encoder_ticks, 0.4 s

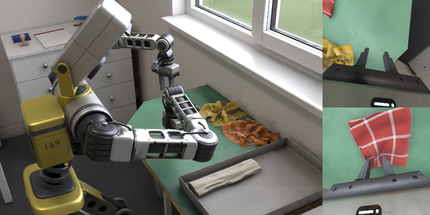R joints 74 15 -82 100 -104 95 83, 388 6 17, 0 2 -100, 0 -100 -2, 32. L joints 103 47 -97 96 99 -91 68, 468 228 122, 0 0 -100, -34 94 0, 42. Torso joints 302. Base. Camera -151 -1078 875, 35 79 -50, 90 -44 -5
2895,2220,1115,3184,863,3127,2994,32,3219,2588,939,3137,3174,1009,2818,42,302,0,0,2048

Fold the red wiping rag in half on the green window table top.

2893,2218,1113,3181,861,3125,2993,42,3219,2587,939,3137,3174,1009,2818,42,301,0,0,2048
